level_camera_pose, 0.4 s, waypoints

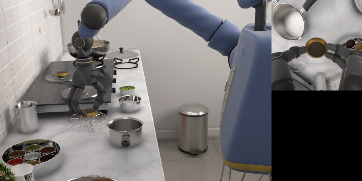R -195 507 1278, 0 100 -1, -65 0 -76, 54, tips 0 -39 164, 15 37 165, -15 38 166. Base. Camera 658, -1 32 95, 100 4 0
R451627570500600499435500424054t500500500i500500500m500500500 B500500500

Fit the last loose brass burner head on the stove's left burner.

R444621606501600500475500403039t500515494i500488496m500488496
